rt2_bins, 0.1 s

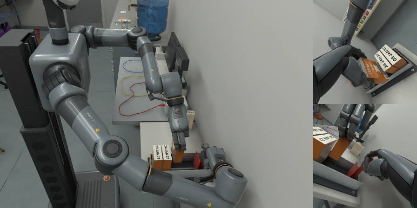R 583 -386 109, 9 41 -91, 20 88 42, 0, tips 35 78 94, 30 110 120, 6 40 65, -13 38 60. L 483 -310 169, 25 -1 -97, 8 100 1, 73, tips 18 -2 124, 28 -92 125, 6 -91 125, -14 -43 56. Camera 267 -865 747, 17 80 -58, 98 -16 6

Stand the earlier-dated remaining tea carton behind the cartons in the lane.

0 128 128 128 128 128 128 255 128 128 128 128 128 128 128 128 128 128 128 128 128 126 127 128 128 128 100 128 128 128 128 128 128 128 128 128 128 128 128
